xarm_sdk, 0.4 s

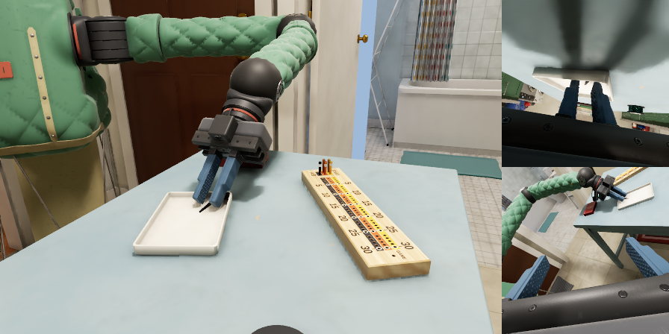R 647 -85 1058, -4 92 -39, 93 -11 -36, 110. L 812 335 819, 49 -57 -66, 76 65 0, 18. Camera 1279 231 1038, -88 32 -35, 35 93 -3
right.set_servo_cartesian([647.0, -85.3, 1057.9, -136.8, -58.1, 44.5])
right.set_gripper_position(850)
left.set_servo_cartesian([812.0, 335.1, 819.4, 179.9, 48.5, 130.6])
left.set_gripper_position(143)

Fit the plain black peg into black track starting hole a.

right.set_servo_cartesian([647.1, -85.3, 1057.8, -136.8, -58.2, 44.5])
left.set_servo_cartesian([812.2, 335.3, 819.5, 179.9, 48.5, 130.6])
left.set_gripper_position(4)
